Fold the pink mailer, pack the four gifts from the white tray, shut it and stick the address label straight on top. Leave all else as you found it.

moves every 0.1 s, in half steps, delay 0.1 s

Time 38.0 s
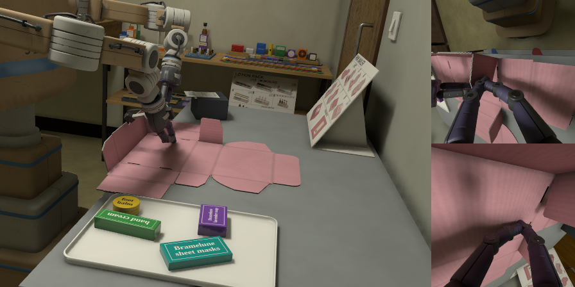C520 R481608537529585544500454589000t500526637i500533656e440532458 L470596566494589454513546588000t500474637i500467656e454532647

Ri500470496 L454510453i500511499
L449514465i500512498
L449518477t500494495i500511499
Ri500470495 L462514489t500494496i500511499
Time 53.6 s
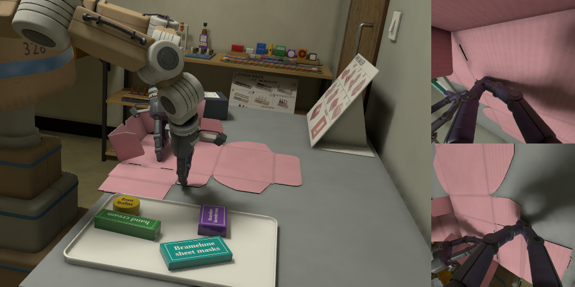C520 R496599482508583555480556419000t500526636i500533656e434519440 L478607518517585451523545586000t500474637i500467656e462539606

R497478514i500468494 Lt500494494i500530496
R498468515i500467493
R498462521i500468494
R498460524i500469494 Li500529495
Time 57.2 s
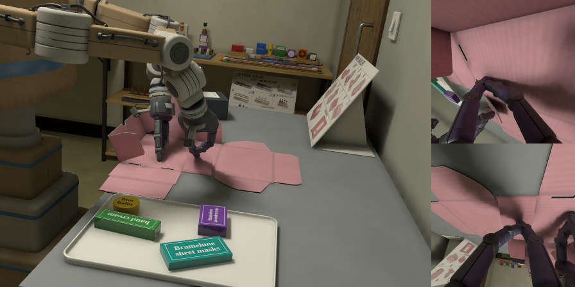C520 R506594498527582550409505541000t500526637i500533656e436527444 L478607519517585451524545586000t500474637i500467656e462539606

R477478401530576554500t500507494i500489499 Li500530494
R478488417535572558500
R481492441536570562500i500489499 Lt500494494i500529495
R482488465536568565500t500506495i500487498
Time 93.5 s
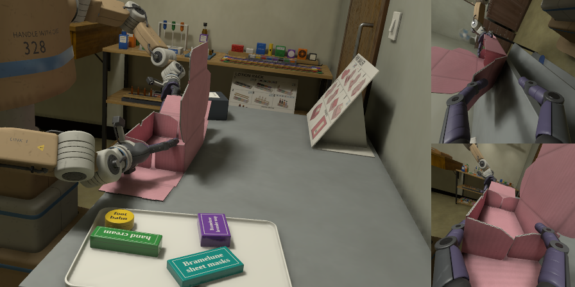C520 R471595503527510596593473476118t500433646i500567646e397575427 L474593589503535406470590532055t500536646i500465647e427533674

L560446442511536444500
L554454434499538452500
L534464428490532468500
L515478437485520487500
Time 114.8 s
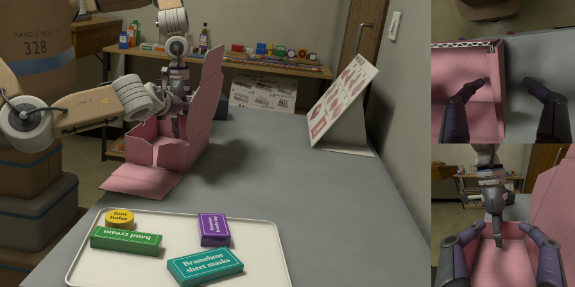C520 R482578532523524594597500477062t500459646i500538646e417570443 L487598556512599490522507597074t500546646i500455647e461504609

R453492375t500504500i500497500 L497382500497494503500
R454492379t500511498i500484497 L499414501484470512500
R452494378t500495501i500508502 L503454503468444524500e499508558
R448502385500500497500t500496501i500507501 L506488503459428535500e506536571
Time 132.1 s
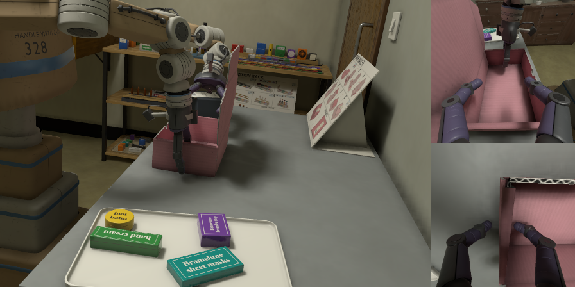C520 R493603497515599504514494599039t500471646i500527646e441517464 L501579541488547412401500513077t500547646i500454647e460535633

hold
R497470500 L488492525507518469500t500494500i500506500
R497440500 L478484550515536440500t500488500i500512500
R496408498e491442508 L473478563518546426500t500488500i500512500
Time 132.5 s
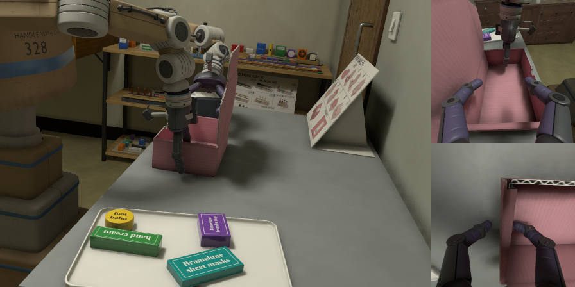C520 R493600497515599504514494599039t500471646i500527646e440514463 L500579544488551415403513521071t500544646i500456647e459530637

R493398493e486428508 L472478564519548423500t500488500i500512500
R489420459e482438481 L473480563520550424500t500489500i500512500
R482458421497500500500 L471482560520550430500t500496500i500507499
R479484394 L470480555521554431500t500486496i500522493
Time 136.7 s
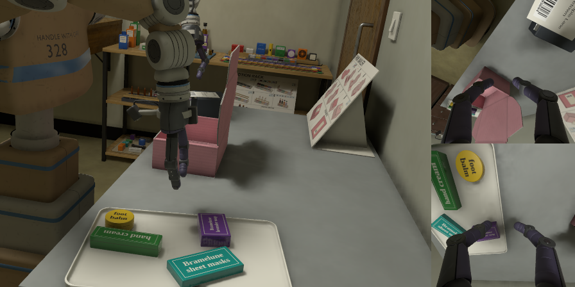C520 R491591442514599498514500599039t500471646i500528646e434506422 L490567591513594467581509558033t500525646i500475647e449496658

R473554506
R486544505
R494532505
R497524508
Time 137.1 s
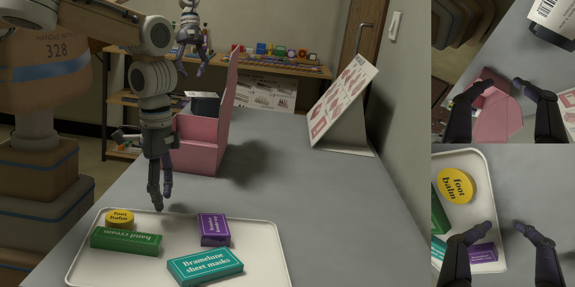C520 R486602444514599498515500599039t500471646i500527646e434512420 L490567591513594467581509558033t500525646i500475647e449496658

R499512517
R502502526
R504500534
R506500538e522496526
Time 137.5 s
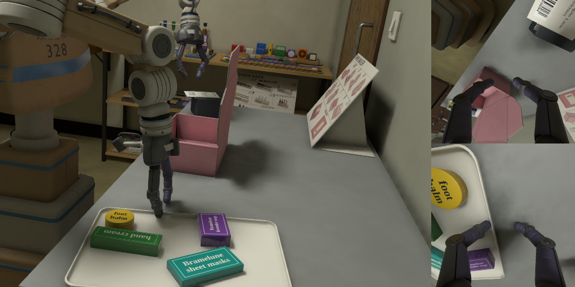C520 R487605447514599498515500599042t500469646i500527646e437513422 L489567591513594467581509558033t500525646i500475647e449496658

R506500538t500503500
R506498538
R503492530t500504500
R499480517t500504500
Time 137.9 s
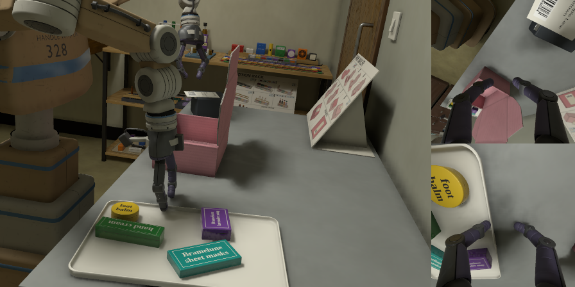C520 R488605454514599497515501599041t500470646i500528646e440512427 L490567591513594467581509558033t500525646i500475647e449496658

R494450497
R488426478
R478426450500500497500t500499500
R467442427
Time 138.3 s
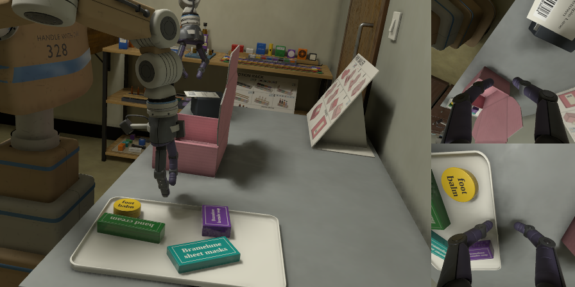C520 R487594453514599498514500599038t500473646i500528646e435506423 L489567591513594467581509558033t500525646i500475647e449496658

R458460408499500499500
R456472399499500499500t500499500e430492445
R457480398500500497500
R458480405500502497500
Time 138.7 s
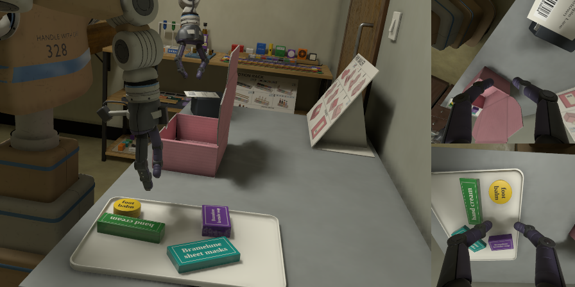C520 R479587434516599498514500599039t500472646i500528646e420504411 L489567591513594467581509558033t500525646i500475647e449496658

R471488439499502499500
hold
R499496499
hold
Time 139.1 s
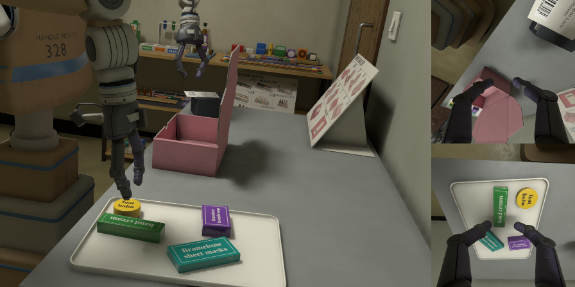C520 R475585423517598498515499599039t500471646i500528646e414505407 L489567590513594467581509558033t500525646i500475647e449496658

R500500500t500494500i500506500
R504522496i500507500
R512546492500502500500
R516560488500504500500
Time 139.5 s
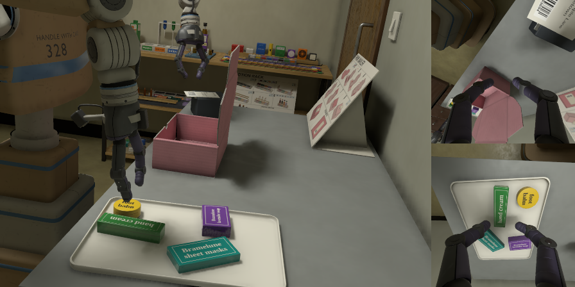C520 R476588423517599498515500599049t500467646i500532646e416507407 L489567591513594467581509558033t500525646i500475647e449496658

R516560488499506499500t500499500
R509552492
R501540499
R497530500
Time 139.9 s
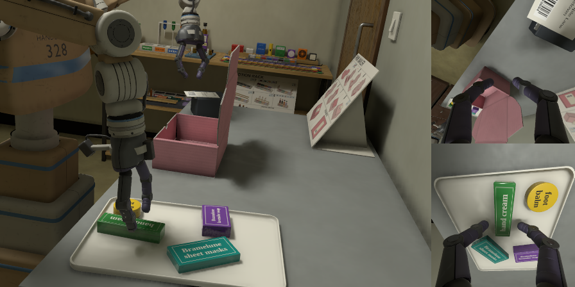C520 R479600420517598497518500598052t500465646i500534646e419513408 L490567591513594467581509558033t500525646i500475647e449496658

R499520501
R499510501
hold
hold
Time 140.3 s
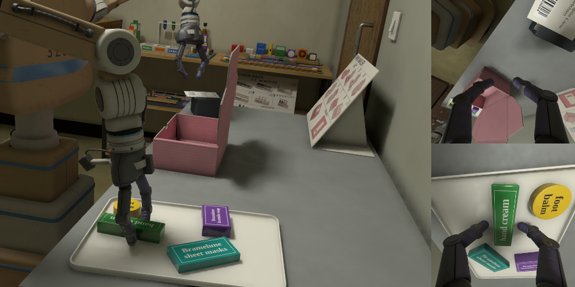C520 R479604420517598497518500598052t500465646i500534646e419514408 L489567591513594467581509558033t500525646i500475647e449496658

hold
Rt500505500i500495500
hold
Rt500505500
Rt500505500i500495500
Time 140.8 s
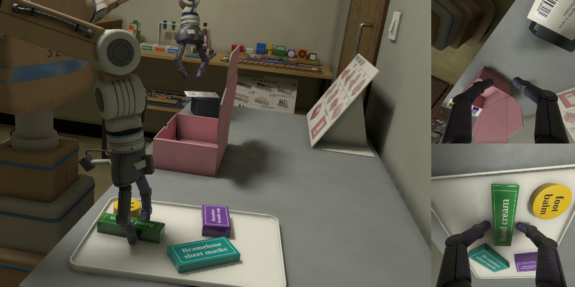C520 R479604420517598497518500598044t500470646i500530646e419514408 L489567591513594467581509558033t500525646i500475647e449496658

Rt500505500i500495500
Rt500505500
Rt500505500i500495500
Rt500505500i500495500
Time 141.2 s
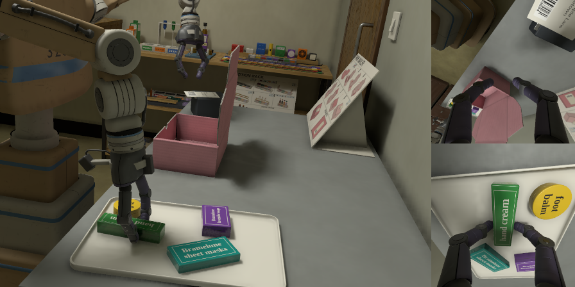C520 R479604420517598497518500598033t500476646i500525646e419514408 L489567591513594467581509558033t500525646i500475647e449496658

Rt500505500
Rt500503499i500495499
Rt500506498i500490497
Rt500510496i500485495
R499480501e505488506
R497450503t500511496i500485495e500472506
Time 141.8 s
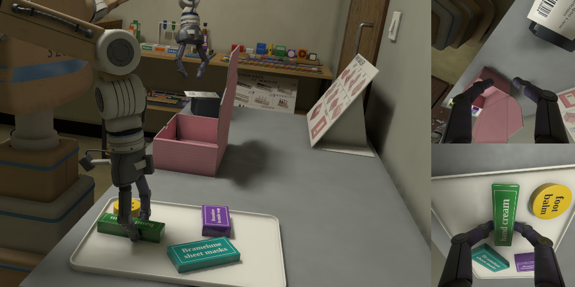C520 R479603420517598497518500598028t500478646i500523646e419514408 L490567591513594467581509558033t500525646i500475647e449496658

R498418510t500510497e494460505
R498396524e501454513
R502406555e516454523
R506438595501498501500e537458537 L499498501
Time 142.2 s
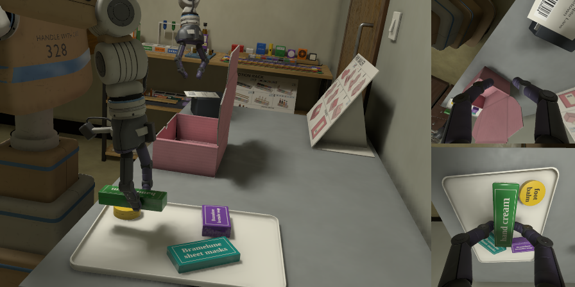C520 R479586426518598497518500598028t500479646i500523646e418505409 L489567590513594467581509558033t500525646i500475647e449496658

R508470621e555458553
R508484629e560464562
R506488628500498500500e562472568
R506488630
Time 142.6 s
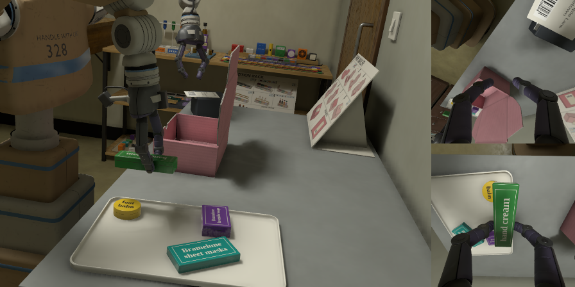C520 R481582451517598497517500599028t500479646i500523646e429497421 L490567591513594467581509558033t500525646i500475647e449496658

R511488626
R516492629501498501500
R522494630
R526496626501498499500e550496607
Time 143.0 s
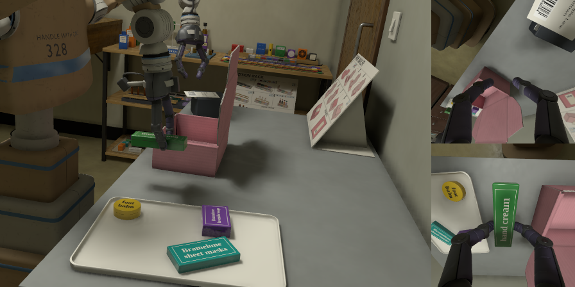C520 R485580478517599497516501599028t500479646i500523646e442495439 L490567591513594467581509558033t500525646i500475647e449496658

R529498623501498499500e542500613
R529498623501496499500e534504616
R533504622
R536514619
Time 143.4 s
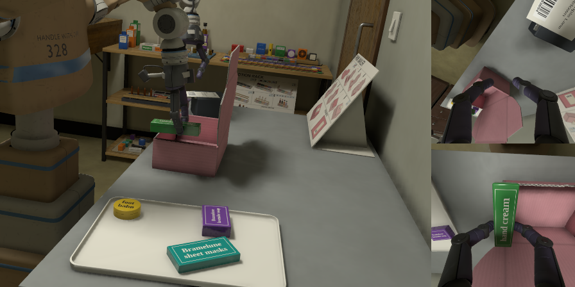C520 R492581503517599497514501599028t500479646i500523646e450495464 L490567591513594467581509558033t500525646i500475647e449496658

R529514593
R514506544
hold
hold
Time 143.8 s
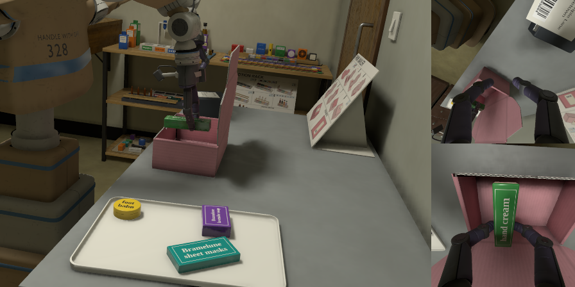C520 R496583516517598497514500599028t500479646i500523646e451499477 L490567591513594467581509558033t500525646i500475647e449496658

hold
hold
hold
R497498497
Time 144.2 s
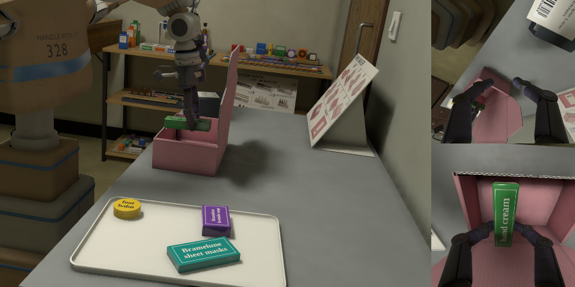C520 R496583516517598497514500599028t500479646i500523646e451499477 L490567591513594467581509558033t500525646i500475647e449496658

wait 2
R497498497
hold
R499504499
R499534499
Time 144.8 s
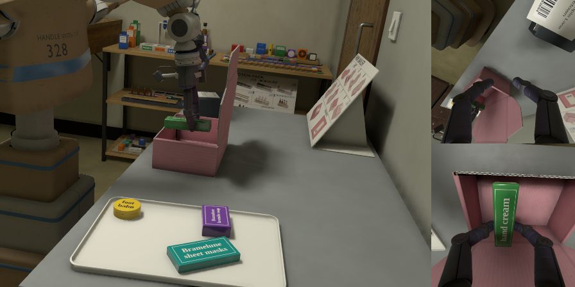C520 R496583515518598497514500599028t500479646i500523646e451499477 L490567591513594467581509558033t500525646i500475647e449496658

R497566497
R497582497
R497580497
R497558497
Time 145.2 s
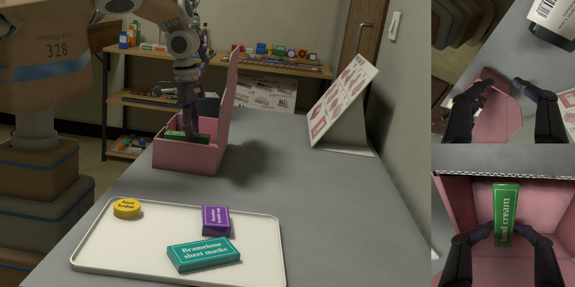C520 R496597515517598497514500599028t500479646i500523646e454509477 L490567591513594467581509558033t500525646i500475647e449496658

R497538497
R497516497
hold
R497498500
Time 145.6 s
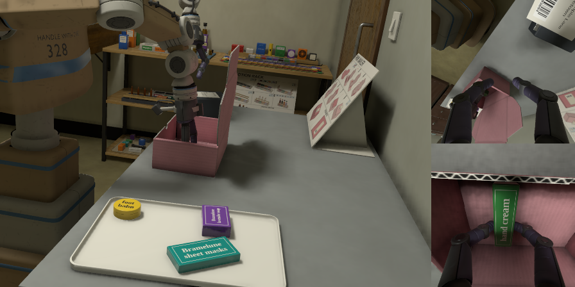C520 R497604515517598497514500599028t500479646i500523646e455513477 L490567591513594467581509558033t500525646i500475647e449496658

hold
Rt500507498i500488497
Rt500502499i500496499
Rt500499500i500501500
Rt500497500i500503500
Rt500496500i500505500
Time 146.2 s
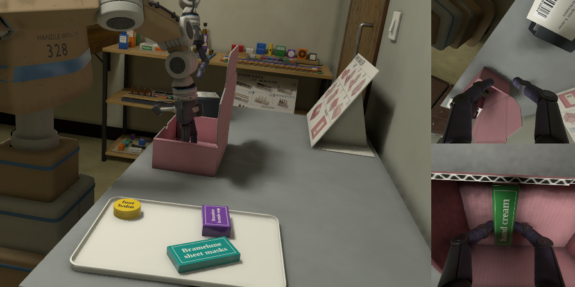C520 R496605515517598497514500599031t500477646i500525646e455513477 L490567591513594467581509558033t500525646i500475647e449496658

Rt500492500i500507500
Rt500494500i500504500
Rt500497500
R497492497
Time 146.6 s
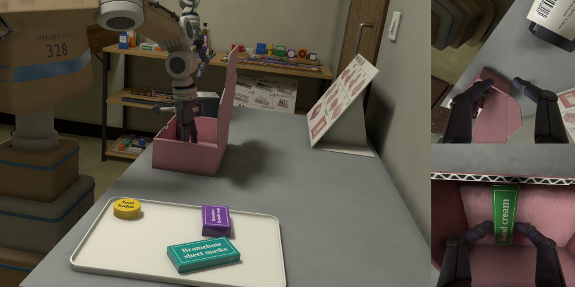C520 R496605515517598497514500599044t500470646i500530647e455513477 L490567591513594467581509558033t500525646i500475647e449496658

R497462497i500499500e494472503
R497426497
R495392491
R490384477
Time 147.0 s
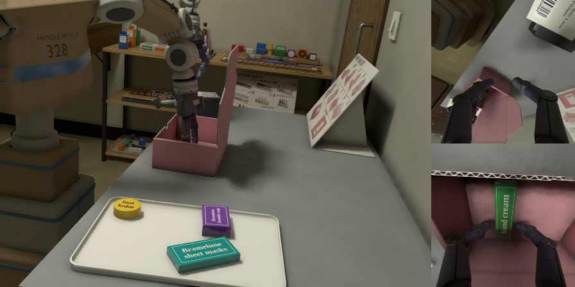C520 R497595515518598497514500599043t500470646i500530647e453504476 L490567591513594467581509558033t500525646i500475647e449496658

R478412435500494500500
R467454394501488499500
R460484371503482497500e472478360
R459496367502480496500e459488364
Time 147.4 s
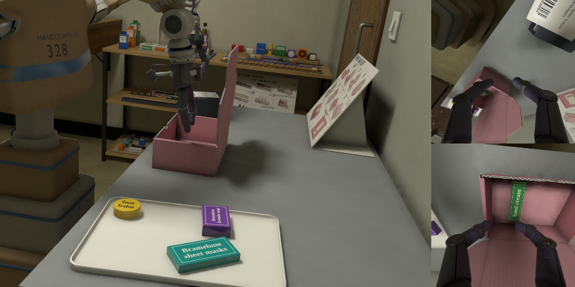C520 R492580500519598499508499600043t500470646i500530647e448495454 L490567591513594467581509558033t500525646i500475647e449496658

R460500368502478496500e447498369
R466502368502478496500
R487506368502478496500
R512510366500478494500
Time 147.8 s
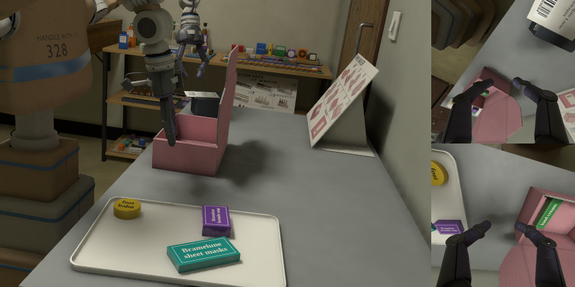C520 R485580473523597504492497600043t500470646i500530647e435496428 L490567591513594467581509558033t500525646i500475647e449496658

R535512367500478494500
R542512371500480494500e468526456
R546512373499480493500e478522471
R546512373498478491500
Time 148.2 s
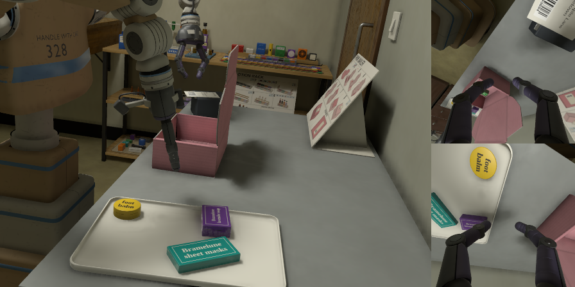C520 R492583446525596509477496597043t500470646i500530647e426502416 L490567591513594467581509558033t500525646i500475647e449496658

R546512376498478491500
R547514372499478490500
R546512379499480490500e535538517
R544512386499482493500e558546536
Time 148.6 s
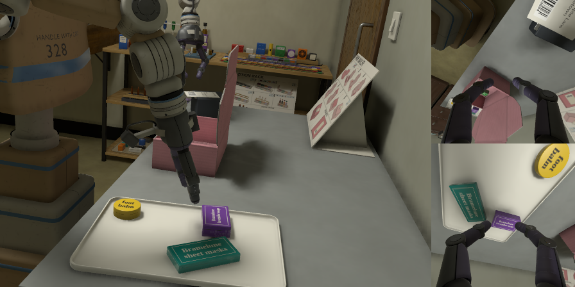C520 R502587420529595514462498593043t500470646i500530647e428508416 L490567591513594467581509558033t500525646i500475647e449496658

R531506425497488494500
R514498471
R501496499497498497500
R498496504
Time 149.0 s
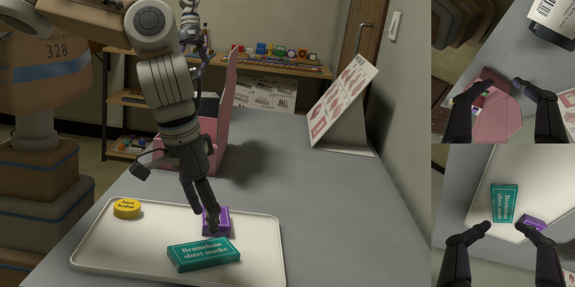C520 R507588406530594515456500590043t500470646i500530647e434512420 L490567591513594467581509558033t500525646i500475647e449496658

hold
hold
hold
hold
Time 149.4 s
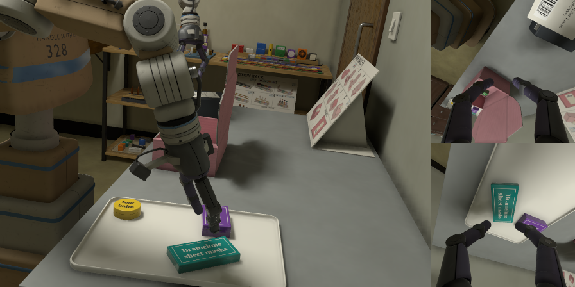C520 R507588407531594515456500590043t500470646i500530647e434512420 L490567591513594467581509558033t500525646i500475647e449496658

R496496504
R494496505
hold
hold
